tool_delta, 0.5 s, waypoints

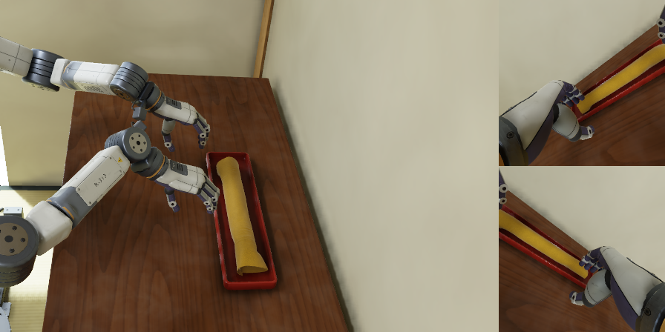R -6 938 1039, 21 98 3, 97 -21 14, 58, tips 15 10 124, 21 84 126, 4 84 125, -13 84 122, -28 86 109. L -36 938 1256, 21 98 3, -97 21 -14, 58, tips 15 -10 124, 21 -83 125, 4 -84 125, -12 -84 122, -27 -85 109. Base. Camera 1080, 8 61 78, 99 -13 0

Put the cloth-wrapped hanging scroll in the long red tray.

done
